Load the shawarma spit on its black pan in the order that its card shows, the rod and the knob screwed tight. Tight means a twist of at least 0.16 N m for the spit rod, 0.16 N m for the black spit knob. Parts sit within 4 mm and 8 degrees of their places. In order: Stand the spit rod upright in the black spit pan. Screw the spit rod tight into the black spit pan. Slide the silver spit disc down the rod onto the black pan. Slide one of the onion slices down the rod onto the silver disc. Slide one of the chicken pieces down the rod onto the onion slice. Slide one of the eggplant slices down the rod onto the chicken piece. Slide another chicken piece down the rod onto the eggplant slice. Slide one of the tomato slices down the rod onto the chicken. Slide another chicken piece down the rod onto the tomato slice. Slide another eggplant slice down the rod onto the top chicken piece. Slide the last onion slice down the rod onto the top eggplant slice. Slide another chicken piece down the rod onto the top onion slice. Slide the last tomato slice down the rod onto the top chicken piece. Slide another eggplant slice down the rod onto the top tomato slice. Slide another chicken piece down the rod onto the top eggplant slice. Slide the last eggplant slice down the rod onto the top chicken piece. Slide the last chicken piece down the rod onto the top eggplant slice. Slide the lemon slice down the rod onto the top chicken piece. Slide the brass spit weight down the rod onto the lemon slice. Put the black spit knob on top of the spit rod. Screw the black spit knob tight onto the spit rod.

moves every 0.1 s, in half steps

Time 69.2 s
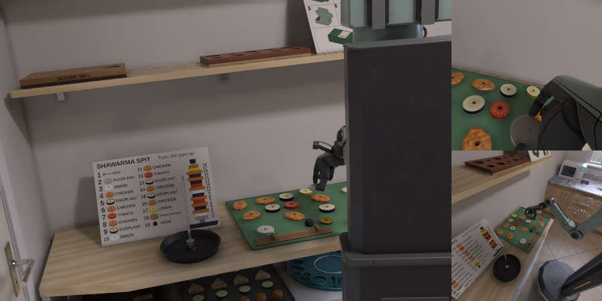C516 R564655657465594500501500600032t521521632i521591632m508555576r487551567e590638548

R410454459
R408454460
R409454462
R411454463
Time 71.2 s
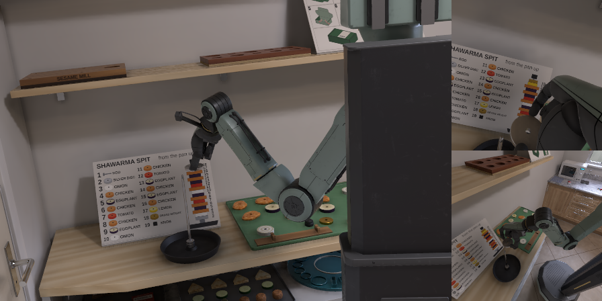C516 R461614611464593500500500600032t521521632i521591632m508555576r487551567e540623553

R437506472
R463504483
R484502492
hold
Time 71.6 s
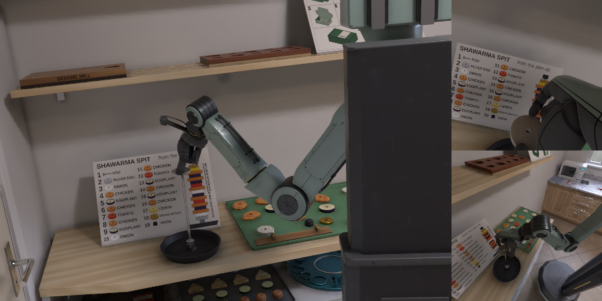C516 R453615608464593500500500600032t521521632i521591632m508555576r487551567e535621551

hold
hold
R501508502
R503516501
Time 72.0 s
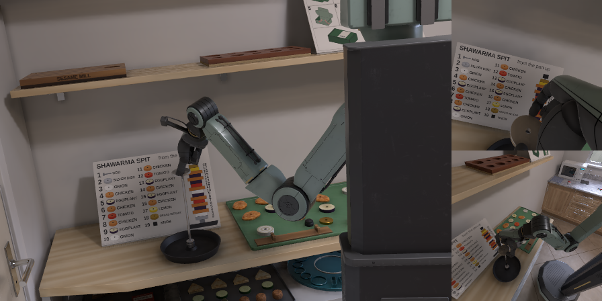C516 R453616608464593500500500600032t521521632i521591632m508555576r487551567e536621551

R503522501
R503524501
R501518502
R500506504
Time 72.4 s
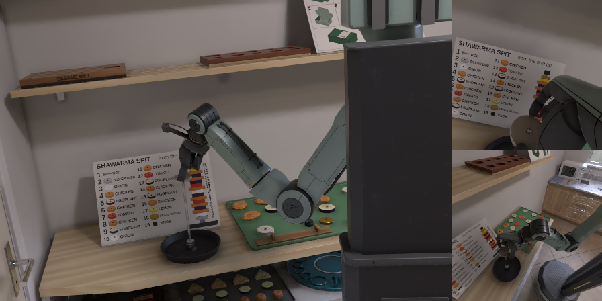C516 R454620609464593500500500600032t521521632i522590632m508555576r487551567e538623550

R502500499
R504500494
R500502494
R493502499
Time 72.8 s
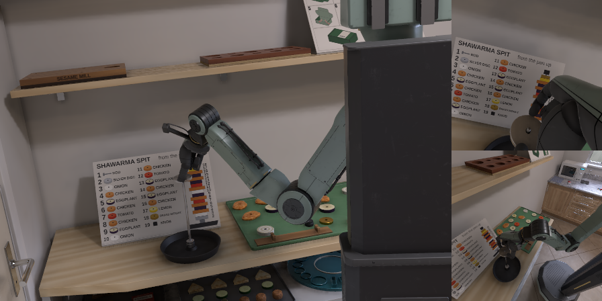C516 R454621608464593500500500600032t521521632i522591632m508555576r487551567e539624549

R496504500
R500504500
R502502499
hold
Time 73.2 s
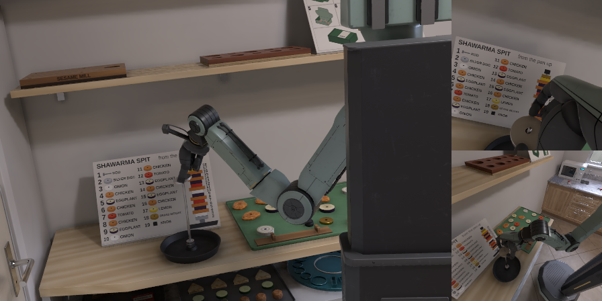C516 R454621608464593500500500600032t521521632i522591632m508555576r487551567e539624550

hold
R500516500
R500536500i501492498
R499564498
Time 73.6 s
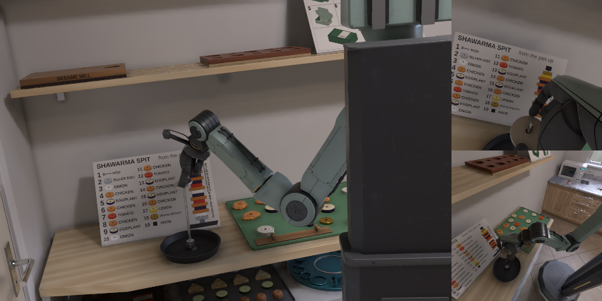C516 R454627608464593500500500600032t521521632i522591632m508555576r487551567e541625549

R500586500
R500598500
R499602498500500500500
R499602498
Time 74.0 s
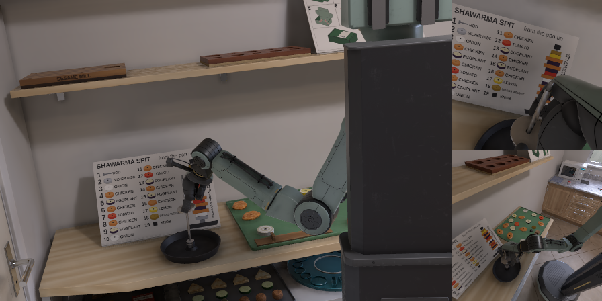C516 R454649608465594499499500600032t521521632i521591632m508555576r487551567e549630545

R500602500
R502600499
R501592497
R502568499
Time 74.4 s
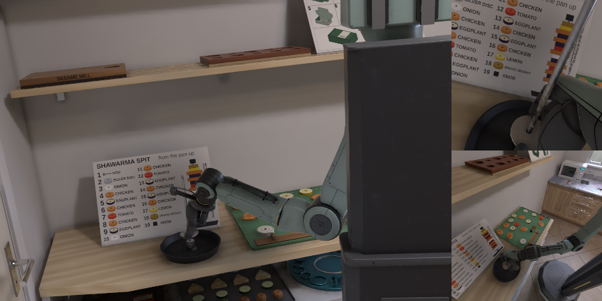C516 R454670608465594499499500600032t521521632i521591632m508555576r487551567e555633542

R500542500t501507498i501494499
R500518500t500502500i500498500
R500500500t500500501i500500501
R500494500t499499502i499501501
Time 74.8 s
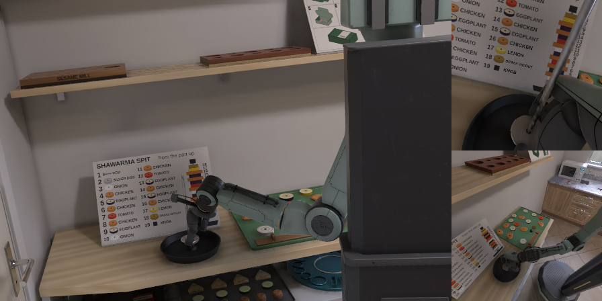C516 R454674608464593500499500600032t521521632i521591632m508555576r487551567e556633542

R500494500i499501502
Rt499497505i499503505m500499503r500499502
R500498500t498494509i499502508m500498508r500499506
Rt498495509i499503509m500498509r500499507
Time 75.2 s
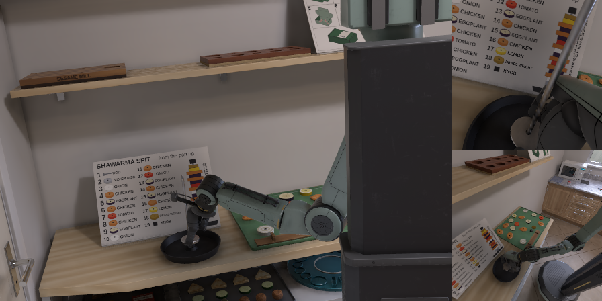C516 R454673608464593500500500600038t519516640i520595640m508553581r487550571e556633542

Ri499504507m500499509r500499507
Rt499500502m500500506r500499506
R506498500i500502501r500498505
R522492500t501500500m500500502r500499503
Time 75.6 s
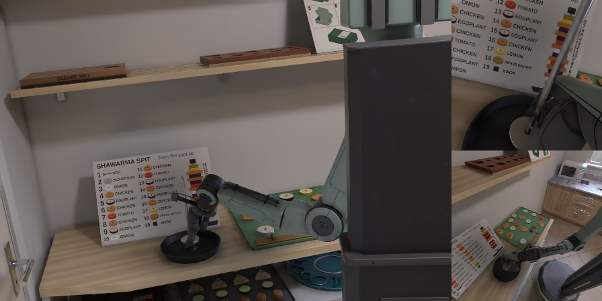C516 R455672608464593500500500600041t518516644i519598645m508552589r487548579e556633542

R542488502500502500500t501498500
R569482506500508500500
R591480510500516500500t501501496i500498496
R595484515500526500500t500503499i500497500
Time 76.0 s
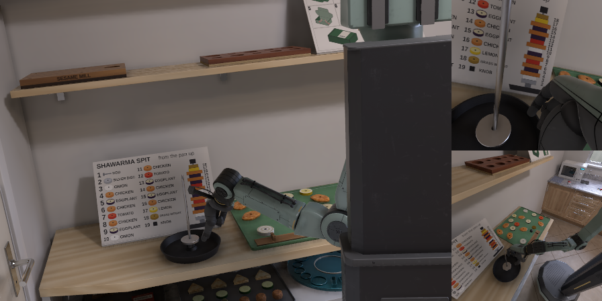C516 R471668610464593503508500600040t520515642i520597643m508552589r487548579e565636539

R593488520500534500500t500500498i500500499
R588492525499538498500t500500499i500500499
R586494525499540498500t500500498i500500497
R584494526499540498500
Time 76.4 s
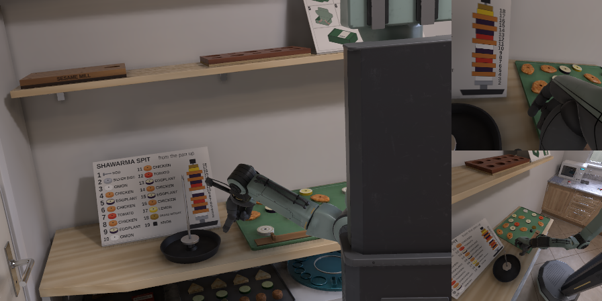C516 R491666616466593513536500593039t520516640i520596641m508552589r487548579e573638536

R586494525499540498500t500500499
R586494525499538498500
R582498525501538497500
R579506524501540497500
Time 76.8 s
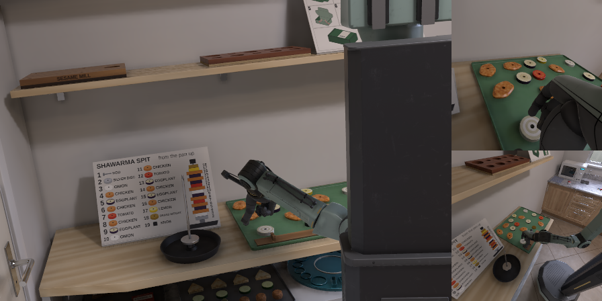C516 R510666622471593522562500579039t520516640i520596641m508552589r487548579e577639535

R571512521499536498500
R552514517499526498500
R532510511501516497500
R515506505502508499500
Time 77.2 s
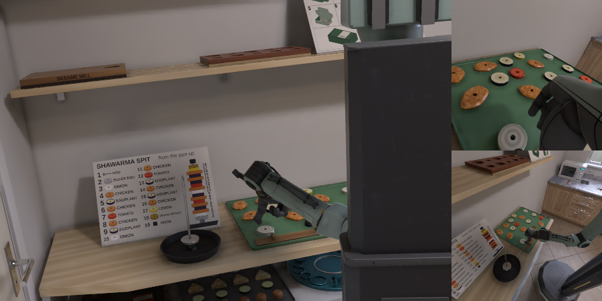C516 R520668625476593526574500567039t520516640i520596641m508552589r487548579e578639534

R503502501
hold
hold
R497514503
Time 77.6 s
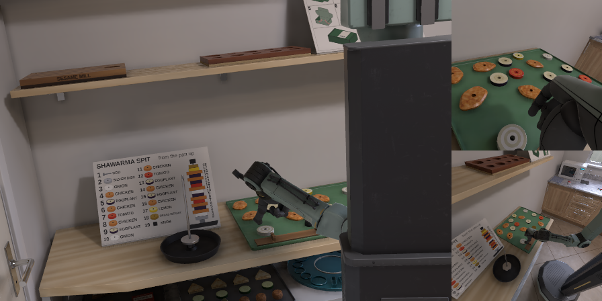C516 R520668625476593527575500567039t520516640i520596641m508552589r487548579e579639534

R495528509
R490540513
R488546513
R489540511
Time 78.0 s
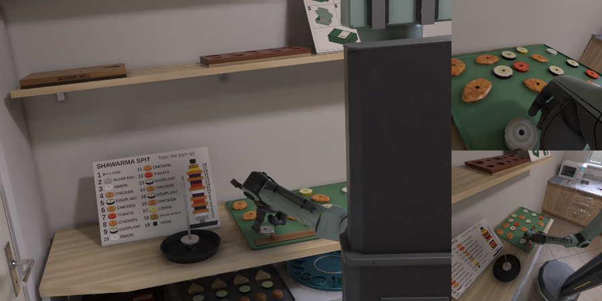C516 R518678628476593527575500567039t520516640i520596641m508552589r487548579e578639535

R492530507t501502497i501498497
R495522504t502505492i502495492
R499514503t502505492i502495492
R499510503t501504492i501496493
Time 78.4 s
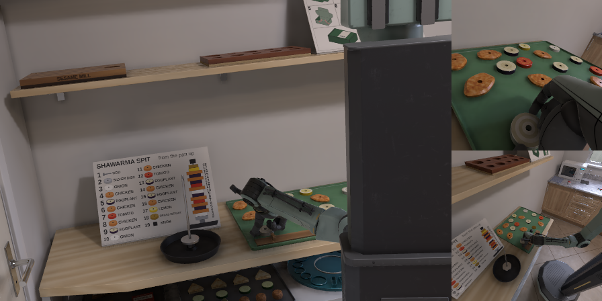C516 R517682629476593527575500567033t522521632i521593633m508552589r487548579e577639536

R499508503t499501502i500498502
R498506501t499502504i500496503m500500497r500500497
Rm500500496r500500496
Rt500504499i501495498
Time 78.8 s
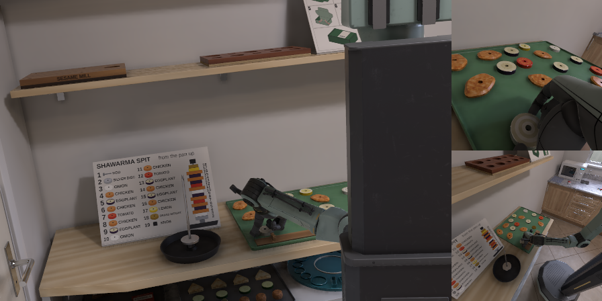C516 R517682629476593527575500567032t521521634i521592636m508552586r487548576e577639536

Rm500500496r500500497
R500506500m500500496r500500497
R502492499
R503476497m500500496r500501497
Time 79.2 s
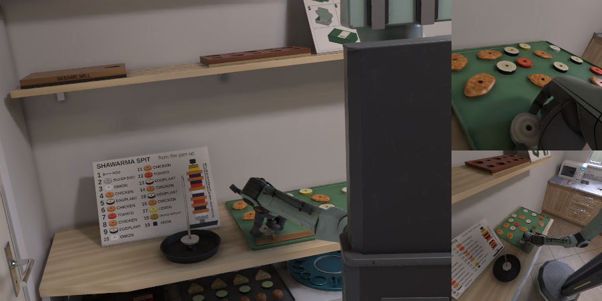C516 R517681629476593527575500567032t521521633i521592634m508552582r487549573e577639536

R499450492500498500500
R493428488500494500500m500500496r500501497
R476416488499486498500
R460414486499480498500m500501498r500501498
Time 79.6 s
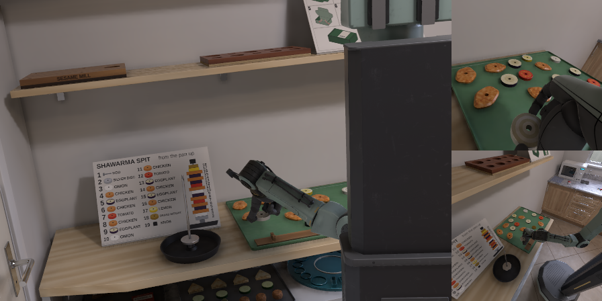C516 R513665626474593525569500572032t521521632i521591634m508552578r487550570e575639537

R449414486500476500500
R446416485500474500500
R445416486498474501500
R445416488498476501500
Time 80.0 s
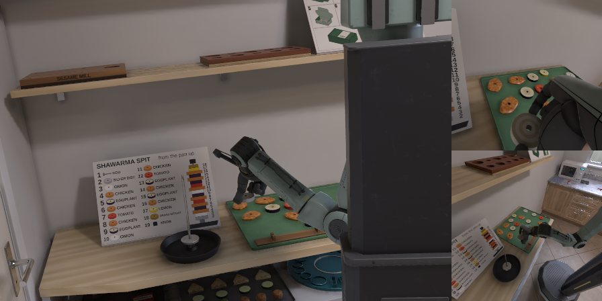C516 R501646623470593519554500584032t521521632i521591634m508553577r487551569e568637541

R445416488500476500500
R445416486500474500500
R446416485500474500500
R444418484498474501500
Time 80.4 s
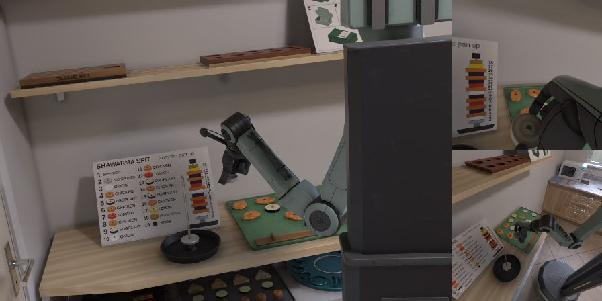C516 R488627619467594513537500593032t521521632i521591634m508553577r487551569e556632547

R435426483498474501500
R427438480500472500500
R417456476501470502500
R411472472499472503500t502504500i500496499r500501499
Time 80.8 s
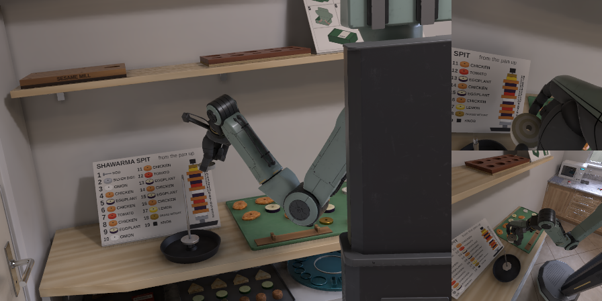C516 R471615614465594506516500599032t521521632i521591634m508553577r487551569e544626551

R411490472498474501500
R418502475501478502500
R440506481501484502500
R465504488501490502500
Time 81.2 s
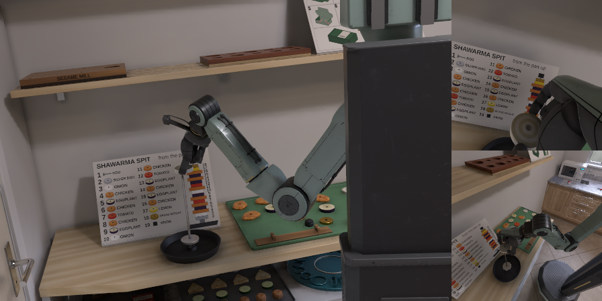C516 R455615608465594500501500600032t522521633i521591634m508553577r487551568e536622551

R483502496
R497500499
hold
hold
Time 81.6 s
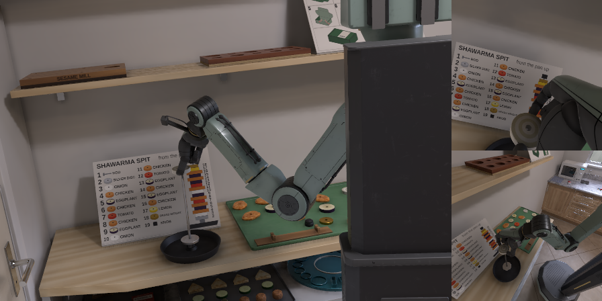C516 R454615608464593500500500600032t522521633i521591634m508553577r487551568e536621551

R500510500
R501520502
R501526502
R500526500
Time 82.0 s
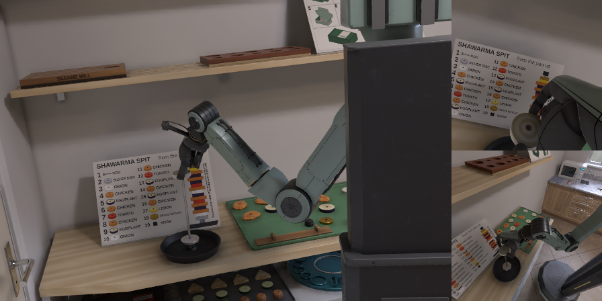C516 R454620608464593500500500600032t522521633i521591634m508553577r487551568e538623550

R501518502
hold
R502502499
R502502495
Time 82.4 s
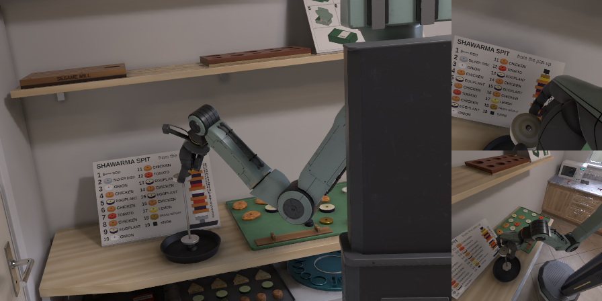C516 R454621608464593500500500600032t522521633i521591633m508553577r487551568e539624550

R500500496t499505499
R495502498
R496516502
R501532502
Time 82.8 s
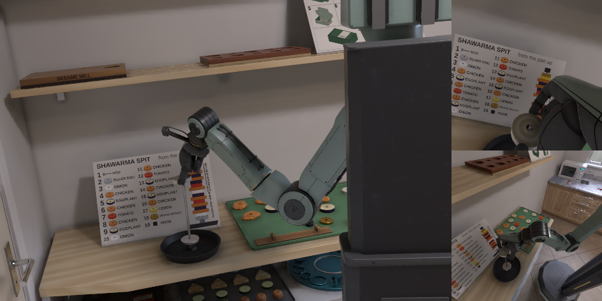C516 R454624608464593500500500600032t521521633i521592633m508553577r487551568e539624549

R503560501
R502584499
R502596499
R502598499
